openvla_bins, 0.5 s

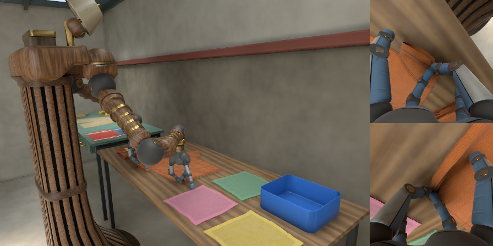R -27 328 1433, 3 98 22, 82 -15 55, 0, tips 0 -11 178, 116 0 177, 0 6 174, -121 0 175. L -308 260 1654, 4 98 22, -82 15 -55, 0, tips 0 11 176, 115 0 177, 0 -7 173, -116 0 177. Base. Camera 649, -4 -98 -22

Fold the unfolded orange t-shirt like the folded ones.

128 127 128 128 124 128 0 128 129 127 128 128 128 128 127 128 131 128 129 129 123 128 128 128 128 0 128 128 128 128 128 128 128 128 128 128 128 128 128 128 128
